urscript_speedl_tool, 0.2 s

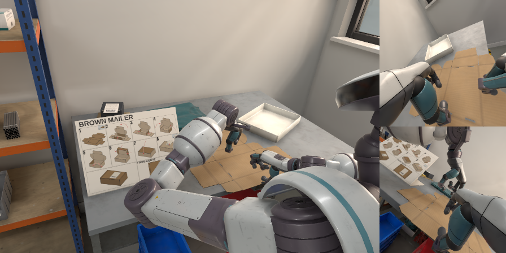R 339 740 896, -25 91 33, -54 -42 73, 24, tips 24 26 134, 25 88 135, 8 54 93. L 235 691 1010, 0 100 -1, -47 -1 -88, 25, tips 24 -26 134, 25 -88 135, 9 -54 93. Base. Camera 800, 3 51 86, 100 -6 0

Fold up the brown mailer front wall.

speedl(in_tool([0.000, 0.000, 0.000, 0.00, 0.00, 0.00]), a=5) # right
rq_move(203) # right
set_thumb([0.000, 0.006, -0.002]) # right
set_index([0.000, 0.006, 0.001]) # right
set_middle([0.000, 0.000, 0.000]) # right
speedl(in_tool([0.012, -0.030, 0.144, 0.02, 0.00, 0.06]), a=5) # left
rq_move(201) # left
set_thumb([0.000, -0.007, -0.002]) # left
set_index([-0.002, -0.008, 0.002]) # left
set_middle([0.000, 0.000, 0.000]) # left
set_base([0.000, 0.000, 0.00])
